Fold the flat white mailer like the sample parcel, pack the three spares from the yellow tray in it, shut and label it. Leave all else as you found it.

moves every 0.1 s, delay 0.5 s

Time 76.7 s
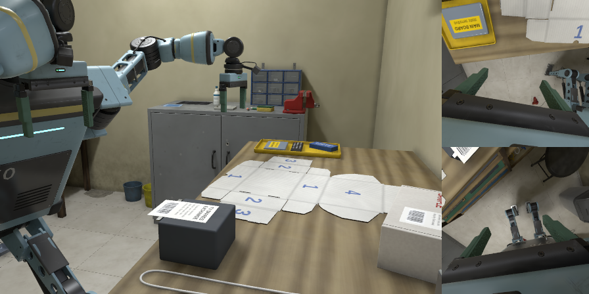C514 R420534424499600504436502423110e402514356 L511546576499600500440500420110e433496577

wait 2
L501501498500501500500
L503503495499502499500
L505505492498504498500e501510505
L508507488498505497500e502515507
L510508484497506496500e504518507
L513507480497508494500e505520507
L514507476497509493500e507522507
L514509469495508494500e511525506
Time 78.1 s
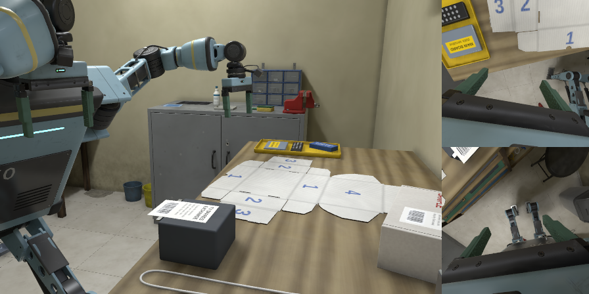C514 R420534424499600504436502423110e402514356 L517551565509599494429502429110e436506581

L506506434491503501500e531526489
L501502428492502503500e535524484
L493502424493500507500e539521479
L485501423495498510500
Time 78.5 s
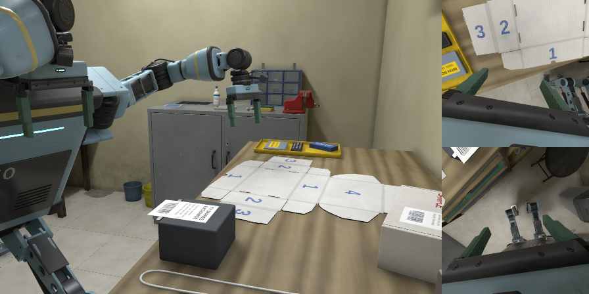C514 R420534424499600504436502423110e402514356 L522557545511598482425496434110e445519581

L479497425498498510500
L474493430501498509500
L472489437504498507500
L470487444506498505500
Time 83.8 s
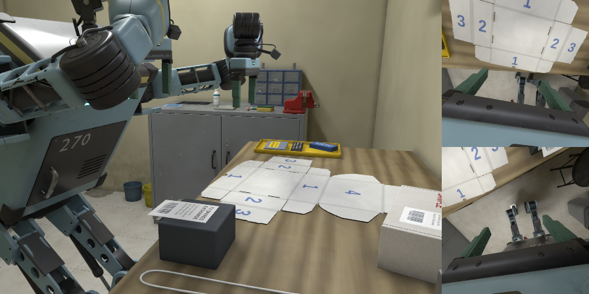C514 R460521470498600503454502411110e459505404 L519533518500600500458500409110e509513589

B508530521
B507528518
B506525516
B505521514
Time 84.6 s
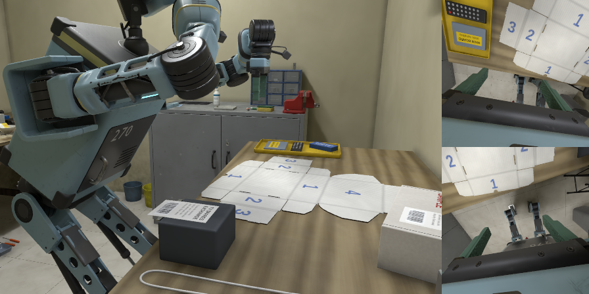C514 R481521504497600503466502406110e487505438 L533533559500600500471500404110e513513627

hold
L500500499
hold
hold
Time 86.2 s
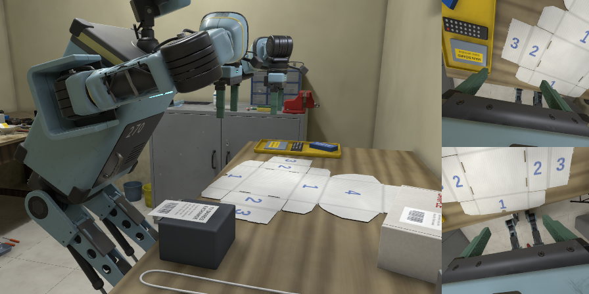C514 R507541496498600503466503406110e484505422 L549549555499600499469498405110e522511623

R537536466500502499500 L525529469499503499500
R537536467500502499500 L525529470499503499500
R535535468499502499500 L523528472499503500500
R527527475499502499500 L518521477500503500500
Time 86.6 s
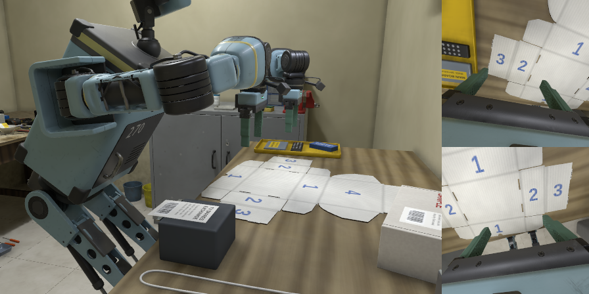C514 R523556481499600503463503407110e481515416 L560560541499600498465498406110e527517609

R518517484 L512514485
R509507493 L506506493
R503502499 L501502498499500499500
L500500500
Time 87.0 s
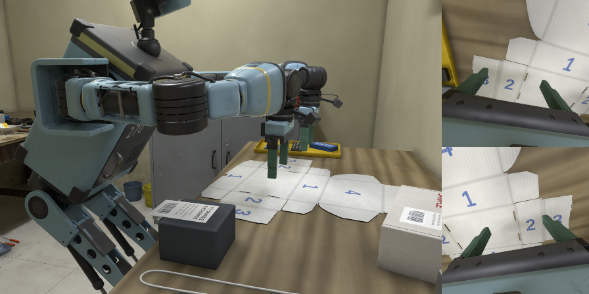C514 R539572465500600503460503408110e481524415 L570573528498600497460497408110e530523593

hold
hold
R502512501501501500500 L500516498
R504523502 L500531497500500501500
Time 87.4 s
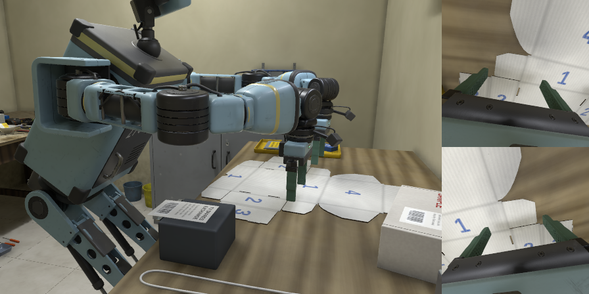C514 R546578459501600503459503409110e481526416 L575578522498600497459497409110e530525586

R503524502 L500529497
R501515502 L501517499
R500507501500500499500 L500507500
hold
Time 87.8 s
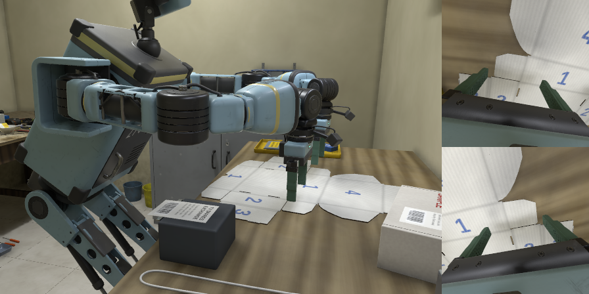C514 R546579459501600503459503409110e481527416 L575579522499600497458497409110e530526587

L500504500
hold
hold
R501504503 L499503498
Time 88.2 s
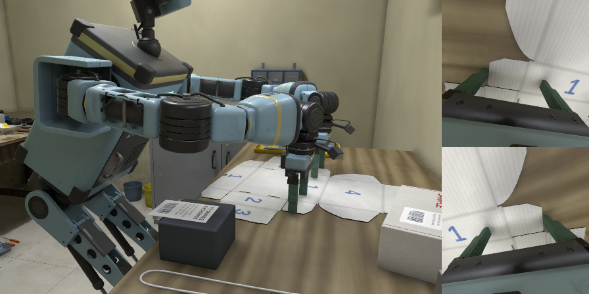C514 R547586460502600503458503409110e482530417 L575588521498600497458496409110e529530585

R502502506 L497502495
R502499506 L497500495
R501496504 L497496495
R501492502 L498492496
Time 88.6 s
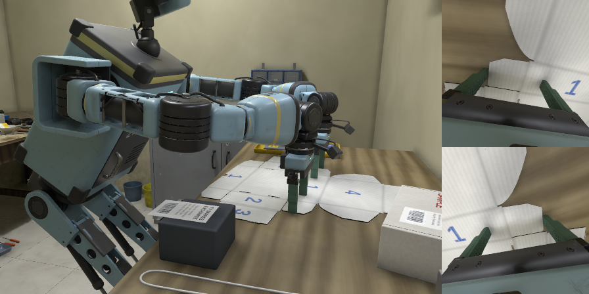C514 R547586460502600502458503409110e482530418 L575588521499600497458497409110e529530585

R501488502 L499488497
R501486503501500500500 L498486497
R502484504502500499494e500490499 L498484496498500501494
R504478508507500497500 L496477492493500503500
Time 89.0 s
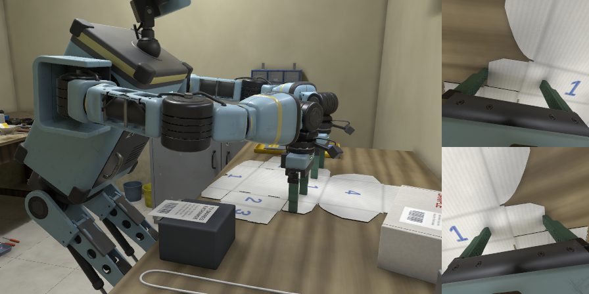C514 R548586461501600503458503409110e483529418 L574588520499600498458497409110e529530584

R505472511511500495472 L495472489489500505471e501490506
R504476509511500495500 L496475490489500505500
R503484507510500496467 L498483494490500504467
R503491505509500497500 L498490495491500504500
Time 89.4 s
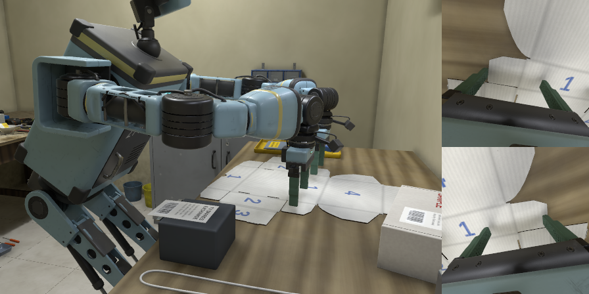C514 R548581462502600504458505409110e483527418 L573583519498600496458496409110e530528584

R503495506508500497467 L497495494492500504467
R503499507506500497500 L497499493495500503500
R504504509503500498488 L496504492497500501488
R506512515 L494512485
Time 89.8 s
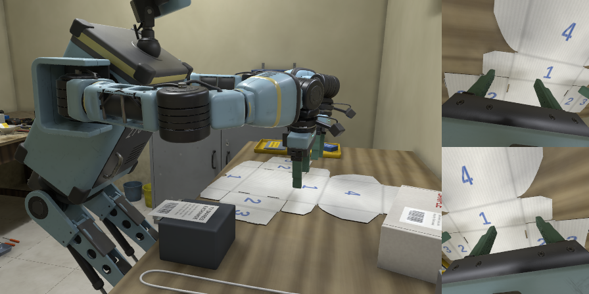C514 R550570466509598518459520411074e481525415 L572573515492598482459480411074e530525587

R509519521 L491519479
R509526520 L491526480
R506528515 L494529486
R503519508 L497519492
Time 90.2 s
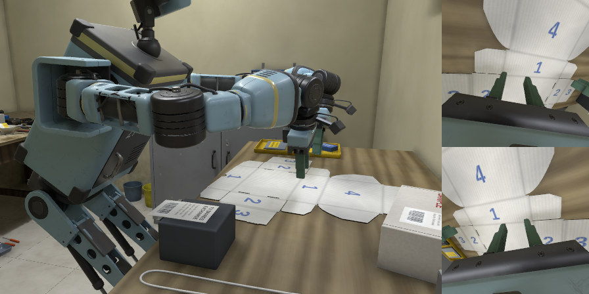C514 R551568469513595528460531414032e480527414 L570571512487595473460470413032e530527587

R501506503
L500500500
hold
hold
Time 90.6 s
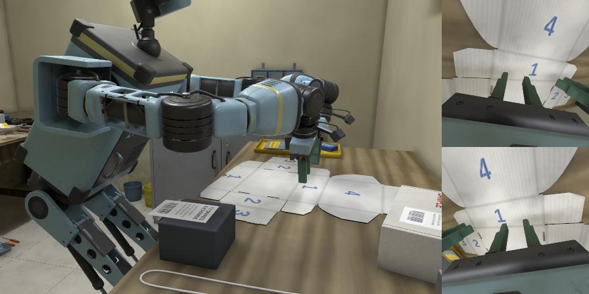C514 R555578477513595528460531414032e484532420 L567580504487595472460469413032e529533582

L500500500
R500500499
hold
hold
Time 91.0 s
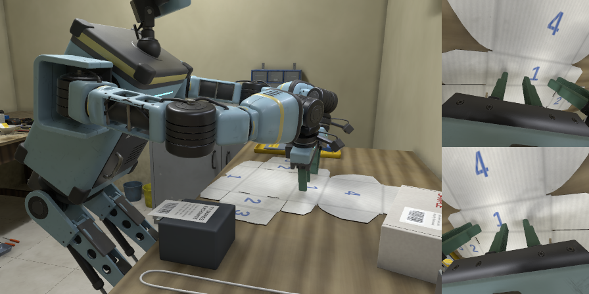C514 R555581478513595528460531414032e484532421 L566583503487595472460469414032e529533582

hold
R498485495 L502485505
R496471489500500500506 L504471510500500500506e502483508
R493467482 L507467517e502481512
R490475479500500500520 L509474521500500501518e501486513
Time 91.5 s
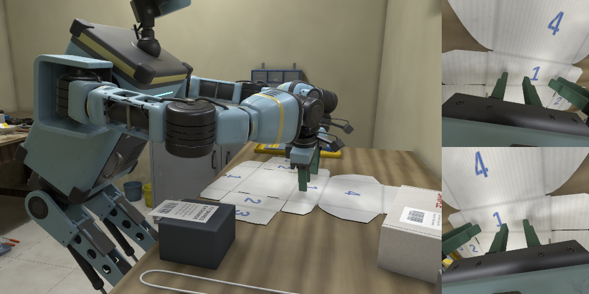C514 R555581478513595528460531414032e484532421 L566583503487595472460469414032e529533582

R492484481 L508484519
R492490489500500501517 L503490514501500500517
R478490500497500502500 L485491517503500498500
R460488508495500502514 L467489525505500497514
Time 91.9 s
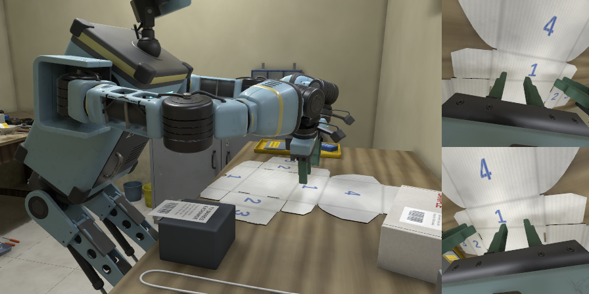C514 R553571474514595528460531414038e482528417 L568574507488595472460469413038e530528585

R449493513493500503500e488488486 L456494531507500497500
R444502513492500504513 L452503533509500497513e493497541
R443510513492500504500 L451511533509500497500e491499539
R443514514492500504511 L451515533508500497511e490501536
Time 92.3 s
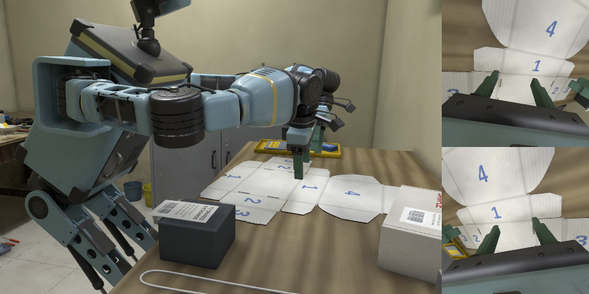C514 R547565469512596527460529413068e478525412 L568568515488596474460471413068e530526592

R444518515492500504500 L451520533508500498500e490504530
R446519514493500503504 L453521532508500498504e490505526
R456517511495500503500 L462518525506500498500
R469512508497500503500 L474513517504500499500
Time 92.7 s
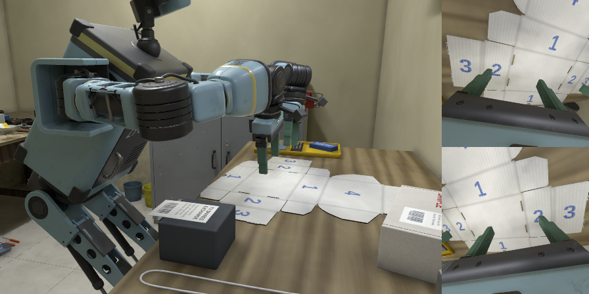C514 R524566474508598516459518411095e473521406 L548568529494599485459483410095e527525610

R484506505 L486506509
L495502503
R500501500
L500501500501500500500
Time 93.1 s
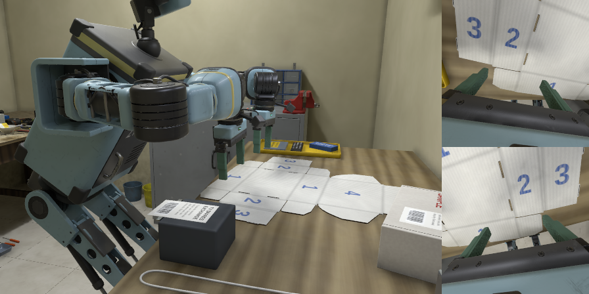C514 R502573480503600505458506410110e473523406 L529576542498600495459494409110e523527622

hold
hold
R498509498499500500500 L500508499
R496519496499499500500 L499516498
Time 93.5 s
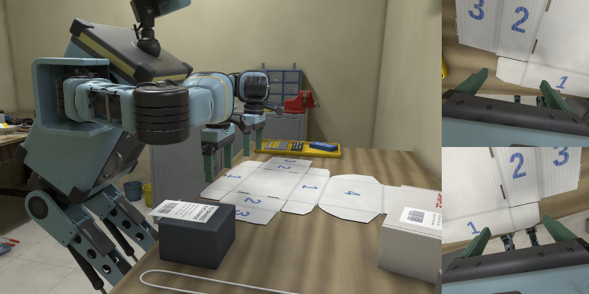C514 R498575481502600504458504409110e473524407 L526578544498600496459496409110e522527624

R496524495 L498520499
R496522495 L498519499
R497518497 L499517499
R499514500 L500513499
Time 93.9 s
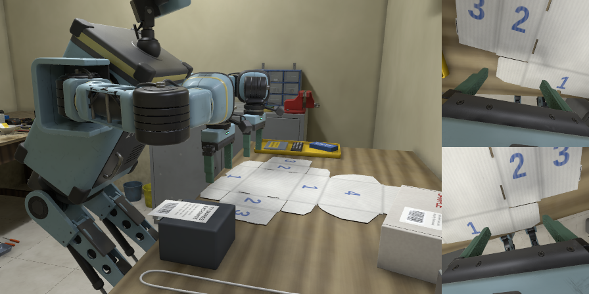C514 R497576481502600504458504409110e473524407 L526579544499600497459497409110e522528623

R501508501499500500500 L500507500
hold
L500503500499500501500
R500503500500500500500
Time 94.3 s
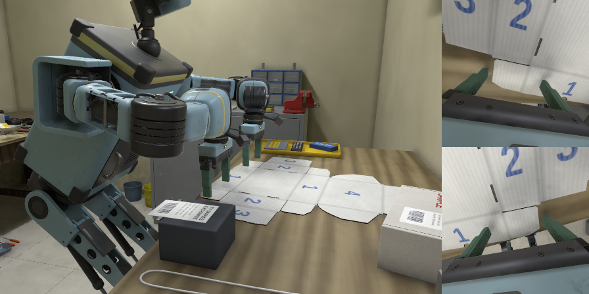C514 R496586479501600503458504409110e471530405 L525587544498600497459497409110e522532623

hold
L499503499
R502503503 L498502497
R503502505 L497501494
R503502507 L497501493
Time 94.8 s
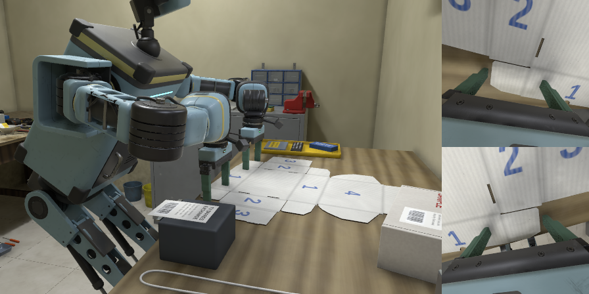C514 R496587479502600503459503409109e471530406 L525588544499600497459497409110e522533622

R503502506 L497501493
R502500504 L497499494
R502496504 L497495493
R503492505 L497491493e502493497
R503488507 L496487493
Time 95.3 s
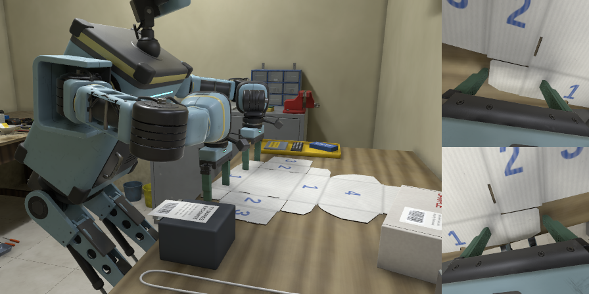C514 R496587481502600503459503409109e473531407 L524588543499600498459498409110e523533621

R504485508 L495486492497501501500
R504483510504500498494 L495484490495501502494
R506477513509500496500 L493478486491501504500
R508472517514499494471 L492472483487501506471
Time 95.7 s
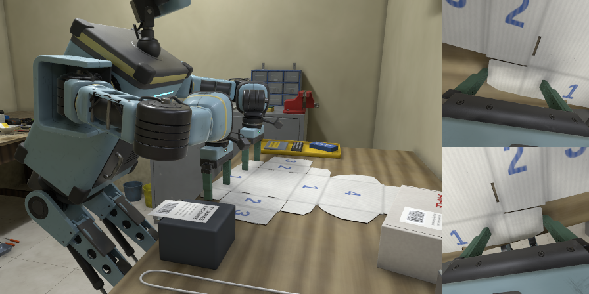C514 R497586481501600501458501409110e473530408 L524587542499600498459498409110e523532620

R507476515515499493500 L492477483485501506500
R506485511513500494460 L493487485486500506463
R504492508512500495460e489501491 L495496488487500506500
R505497510511500495460 L496501490488501506465
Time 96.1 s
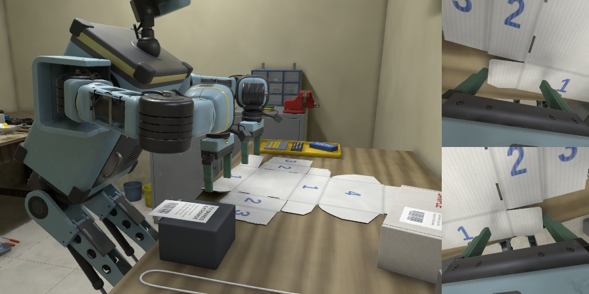C514 R497580482501600502458502409110e474526408 L524581541498600497459496409108e523528620

R506504511509500497460 L497506492492501505500
R506511513506500498467 L496510491495500503488
R508520518 L493517484
R510528522 L491526479e506511484
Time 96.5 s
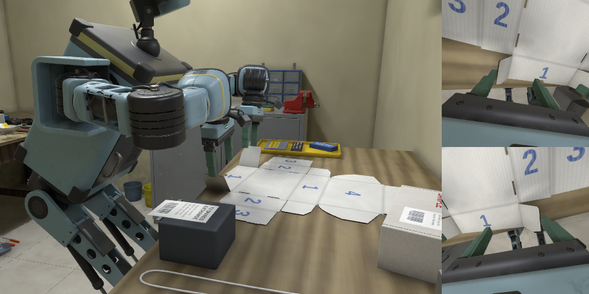C514 R499569486509598518459520411088e470524404 L521570536492598481459480411061e522527623

R508538519 L492535480e505515484
R507530516 L494529484e503513488
R502518509 L496518492e501509494
hold
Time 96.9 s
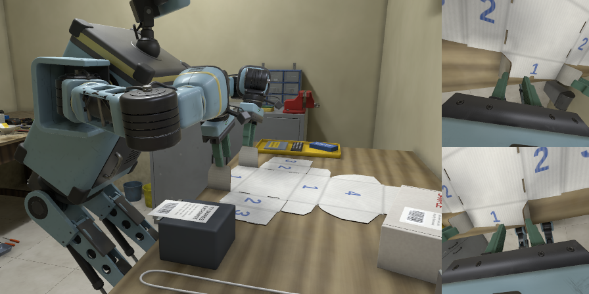C514 R501568491514595527460530413030e471526405 L519570532488595472460469414029e522530623

L500500500
hold
R500498499 L500498501
R499485495 L502485504
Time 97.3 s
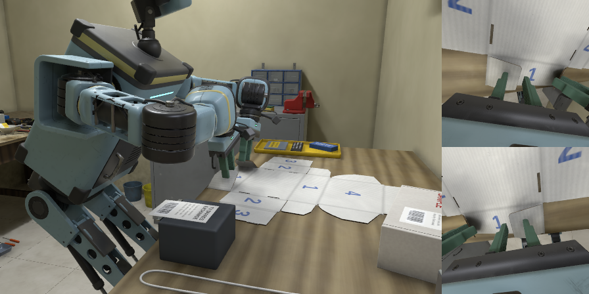C514 R505582498513595527460530413032e476534411 L516583524487595472460469414031e524536617

R497472490500500500505 L504472509500500500506
R493470483 L507470517
R490475479500499500517 L509474522500500500518
R492483481 L508483519
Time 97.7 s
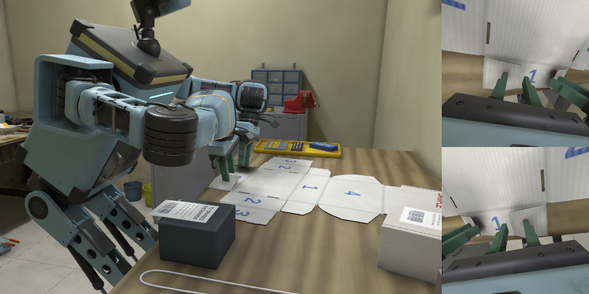C514 R505582499513595527460530413032e476534410 L516583524487595472460469414031e524536617

R498490486499500501517 L510490511501500500517
R517491481497500502500 L526491500503500499500
R537490472494500503514e502487502 L545489491506500498514
R547497466492500504500 L555495486508500497500
